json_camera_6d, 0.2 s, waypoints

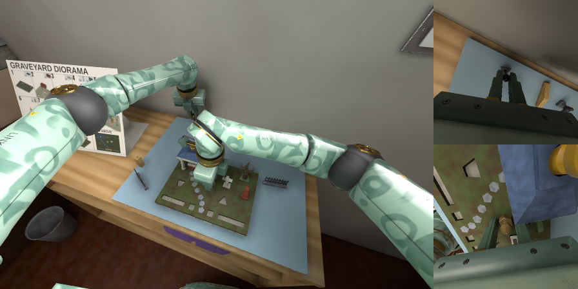R -17 113 493, -1 67 74, 32 -70 63, 31. L -95 -121 665, 2 49 87, 100 7 -7, 12. Base. Camera 1282, 0 -67 -74
{"right": {"position": [-0.017, 0.113, 0.493], "rotation": [-0.946, -0.245, 0.213, 0.325, -0.701, 0.635], "gripper": 0.031}, "left": {"position": [-0.095, -0.121, 0.665], "rotation": [0.093, -0.867, 0.490, 0.995, 0.069, -0.066], "gripper": 0.012}, "base": [0.000, 0.000, 0.000]}

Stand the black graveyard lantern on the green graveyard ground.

{"right": {"position": [-0.015, 0.102, 0.480], "rotation": [-0.946, -0.243, 0.215, 0.325, -0.701, 0.635], "gripper": 0.031}, "left": {"position": [-0.093, -0.131, 0.647], "rotation": [0.126, -0.868, 0.480, 0.992, 0.096, -0.088], "gripper": 0.000}, "base": [0.000, 0.000, 0.000]}
